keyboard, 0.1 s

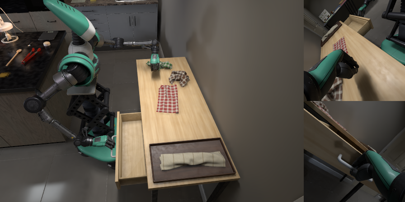R -272 1090 681, 57 82 6, 82 -57 10, 3, tips 15 37 124, 20 55 127, 4 55 126, -12 57 122, -28 52 110. L 8 914 1311, -1 100 0, 6 0 100, 0, tips 14 -42 123, 22 -51 126, 4 -50 125, -12 -51 122, -28 -53 109. Base. Camera 1863, 0 70 71, 100 0 0

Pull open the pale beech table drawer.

R> a3 x3
